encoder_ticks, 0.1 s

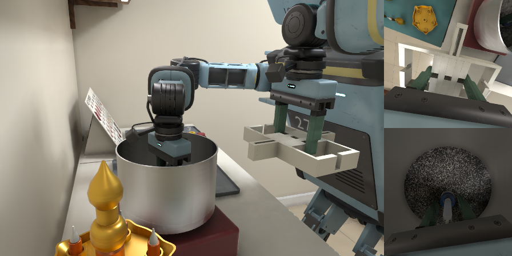R joints 116 19 -96 88 92 -85 52, 523 -57 943, 1 0 -100, 28 -96 0, 46. L joints 151 37 -101 130 -60 81 -90, 326 126 1092, 0 0 -100, 4 -100 0, 72. Torso joints 432. Base. Camera 699 511 1261, -37 -89 -28, -93 38 2
3372,2261,956,3044,3097,1084,2644,46,3763,2475,901,3528,1365,2973,1024,72,432,0,0,2048

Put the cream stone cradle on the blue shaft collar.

3388,2262,970,3045,3111,1064,2643,46,3764,2475,902,3527,1367,2974,1024,62,432,0,0,2048
